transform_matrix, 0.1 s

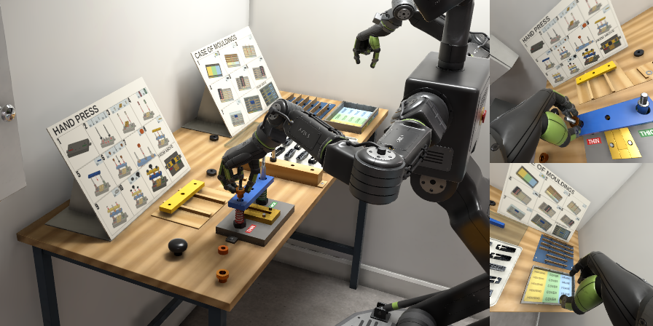R 342 -419 232, 0 1 -100, 94 -34 0, 27, tips 15 18 125, 15 75 126, 7 44 74, -10 40 66, -21 39 60. L 398 385 127, -1 -3 -100, -96 -27 1, 17, tips 15 -30 124, 24 -62 125, 7 -62 125, -11 -43 58, -22 -41 52. Base. Camera -184 1580 828, 39 -81 -43, -90 -44 2
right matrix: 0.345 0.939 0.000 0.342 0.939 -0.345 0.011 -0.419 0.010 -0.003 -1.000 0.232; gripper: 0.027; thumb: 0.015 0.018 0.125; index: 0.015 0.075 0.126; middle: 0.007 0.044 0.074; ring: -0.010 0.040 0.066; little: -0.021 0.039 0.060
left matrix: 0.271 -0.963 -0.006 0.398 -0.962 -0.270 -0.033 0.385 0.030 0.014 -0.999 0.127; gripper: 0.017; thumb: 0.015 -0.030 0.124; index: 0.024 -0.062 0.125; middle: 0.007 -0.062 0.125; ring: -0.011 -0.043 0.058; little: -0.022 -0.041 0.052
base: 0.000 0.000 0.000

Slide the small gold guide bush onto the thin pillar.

right matrix: 0.345 0.939 -0.002 0.342 0.939 -0.345 0.012 -0.419 0.011 -0.006 -1.000 0.232; thumb: 0.016 0.018 0.125; index: 0.015 0.076 0.126; middle: 0.006 0.044 0.074; ring: -0.010 0.040 0.065; little: -0.021 0.039 0.059
left matrix: 0.271 -0.963 -0.004 0.398 -0.962 -0.271 -0.033 0.385 0.030 0.013 -0.999 0.122; gripper: 0.002; thumb: 0.016 -0.037 0.122; index: 0.023 -0.059 0.124; middle: 0.007 -0.060 0.123; little: -0.021 -0.041 0.052
